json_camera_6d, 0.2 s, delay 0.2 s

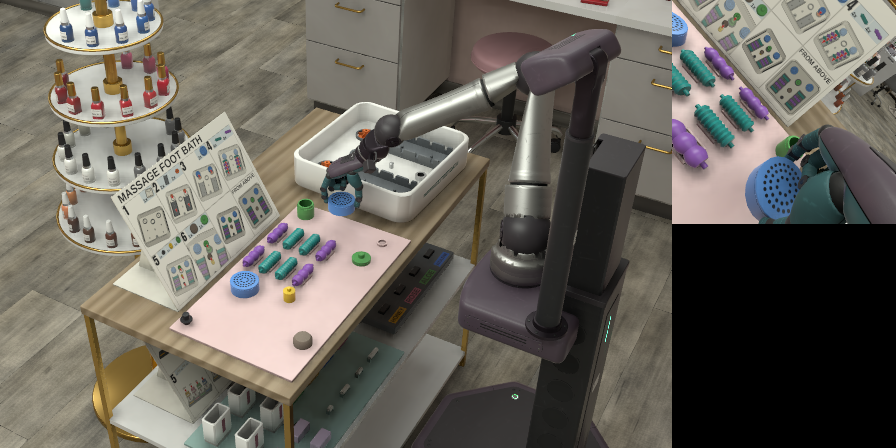R 14 -57 2390, 1 80 60, -97 -14 20, 40, tips 15 10 125, 15 85 126, 6 43 67, -10 40 59, -21 39 53. Base. Camera 1474, 0 -80 -60
{"arm": {"position": [0.014, -0.057, 2.390], "rotation": [-0.242, 0.587, -0.773, -0.970, -0.140, 0.197], "gripper": 0.040, "thumb": [0.015, 0.010, 0.125], "index": [0.015, 0.085, 0.126], "middle": [0.006, 0.043, 0.067], "ring": [-0.010, 0.040, 0.059], "little": [-0.021, 0.039, 0.053]}, "base": [0.000, 0.000, 0.000]}

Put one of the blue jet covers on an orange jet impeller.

{"arm": {"position": [-0.002, -0.144, 2.439], "rotation": [0.132, 0.593, -0.794, -0.991, 0.080, -0.105], "gripper": 0.025, "thumb": [0.016, 0.026, 0.124], "index": [0.016, 0.069, 0.125], "middle": [0.006, 0.044, 0.064], "ring": [-0.011, 0.042, 0.057], "little": [-0.021, 0.041, 0.052]}, "base": [0.000, 0.000, 0.000]}
